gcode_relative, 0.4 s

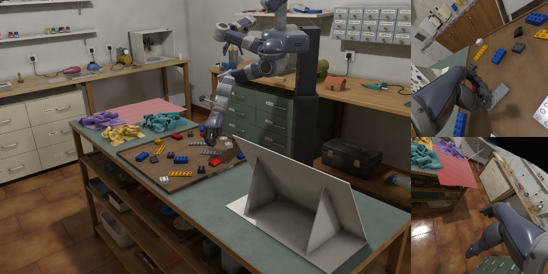R 302 -500 310, 0 0 -100, 100 0 0, 96, tips 15 -12 123, 21 106 124, 4 106 125, -13 107 122, -28 104 102. L 355 440 78, 0 0 -100, -35 -94 0, 26, tips 15 -25 124, 24 -65 125, 7 -66 125, -10 -41 58, -21 -40 53. Base. Camera 171 1853 707, 14 -91 -39, -99 -13 -5

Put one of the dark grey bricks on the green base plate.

T1 G91 G1 X0.0 Y0.4 Z0.2
T2 G91 G1 X-93.5 Y66.6 Z0.1 A0.0 B0.4 C8.7 S10.8
T2 M100 (thumb) -0.6 -0.9 0.1
T2 M100 (ring) -0.4 -0.7 -1.0
T2 M100 (little) -0.5 -1.0 -1.7
